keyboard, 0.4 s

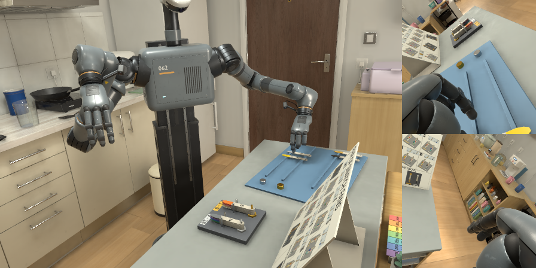R -283 272 808, 1 100 0, 28 0 -96, 96, tips 17 -13 122, 29 106 123, 6 107 125, -18 107 121. L 362 526 1197, 0 100 0, 44 0 90, 14, tips 17 -25 124, 25 -67 125, 6 -44 75, -13 -40 67. Base. Camera 596, -3 34 94, 100 7 0

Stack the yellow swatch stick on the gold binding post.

L> d6 f17 w9
